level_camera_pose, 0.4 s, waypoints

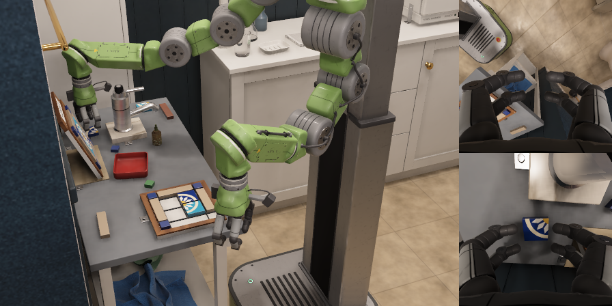R -469 1018 1756, 0 100 0, 44 0 -90, 49, tips 18 -33 132, 18 33 132, -18 32 132, -18 -33 132. L 2 910 1066, 0 100 1, -32 1 -95, 30, tips 18 23 130, 18 -23 130, -18 -23 131, -18 23 130. Base. Camera 1049, 0 54 84, 100 1 0
R383755689500600500544500410049t500500500i500500500m500500500r500500500 L501728516500600501468501405030t500500500i500500500m500500500r500500500 B500500500

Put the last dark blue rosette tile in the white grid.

R383760689500600500544500410050m500500499 L500728516500600501468501405029
